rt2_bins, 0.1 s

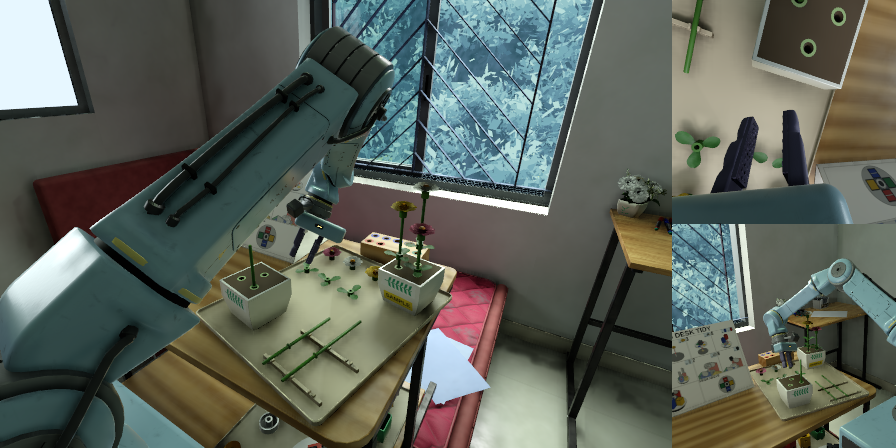R 546 136 890, -52 16 -84, -24 91 32, 26. Camera 42 -266 1232, 79 47 -40, 52 -86 0

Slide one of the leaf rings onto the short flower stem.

0 139 127 123 128 113 154 163
